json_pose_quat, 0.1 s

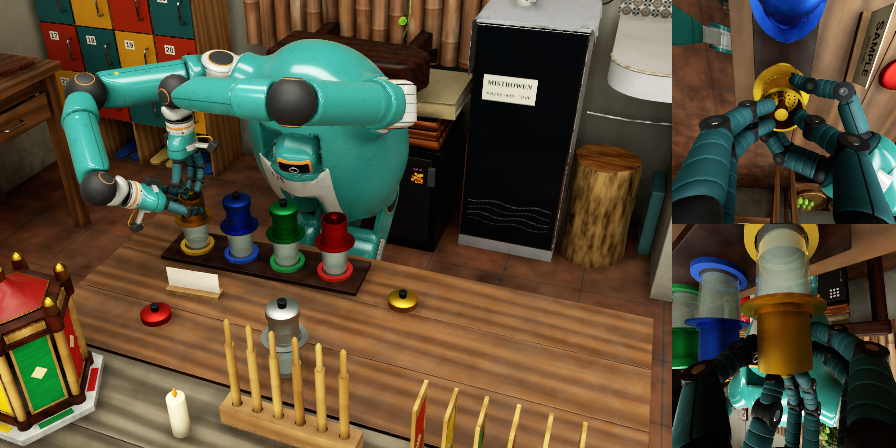R 366 -141 888, -80 29 -52, -34 -94 -1, 48, tips 0 -33 145, 12 33 146, -12 32 146. L 365 -139 929, 1 -1 -100, 98 18 1, 17, tips 0 17 145, 12 -17 147, -12 -16 147. Base. Camera 1423 823 1723, -74 -41 -54, -47 88 -2
{"right": {"position": [0.366, -0.141, 0.888], "rotation": [0.088, -0.860, 0.150, 0.480], "gripper": 0.048, "thumb": [0.000, -0.033, 0.145], "index": [0.012, 0.033, 0.146], "middle": [-0.012, 0.032, 0.146]}, "left": {"position": [0.365, -0.139, 0.929], "rotation": [0.007, 0.639, 0.769, -0.002], "gripper": 0.017, "thumb": [0.000, 0.017, 0.145], "index": [0.012, -0.017, 0.147], "middle": [-0.012, -0.016, 0.147]}, "base": [0.000, 0.000, 0.000]}

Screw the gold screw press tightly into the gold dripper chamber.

{"right": {"position": [0.366, -0.141, 0.886], "gripper": 0.034, "thumb": [0.000, -0.003, 0.134], "index": [0.012, 0.009, 0.140], "middle": [-0.012, 0.006, 0.139]}, "left": {"position": [0.365, -0.139, 0.928], "rotation": [0.007, 0.641, 0.768, -0.002], "gripper": 0.009, "thumb": [0.000, 0.013, 0.145], "index": [0.012, -0.011, 0.147], "middle": [-0.012, -0.012, 0.147]}}
